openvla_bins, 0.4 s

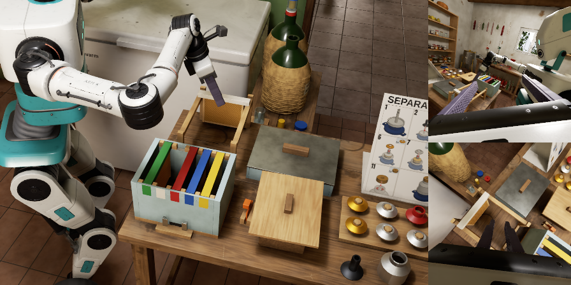R 13 -131 1409, 33 64 69, 23 66 -72, 29. L -204 -539 1528, 13 71 -70, -89 -23 -39, 128. Base. Camera 1822, 3 -75 -66

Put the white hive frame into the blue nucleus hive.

137 95 164 124 170 168 63 128 128 128 128 128 128 255 128 128 128
